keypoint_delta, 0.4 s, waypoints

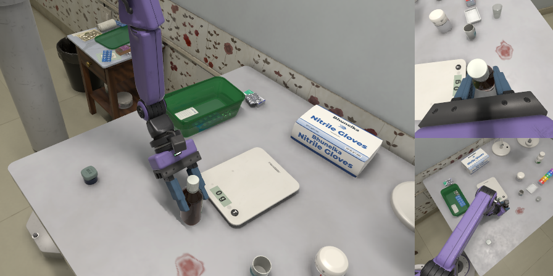R 15 607 434, 45 70 -56, -78 0 -62, 42. Camera 680, 5 69 72, 100 -8 0

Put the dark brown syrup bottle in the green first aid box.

R505458529467502476531502526
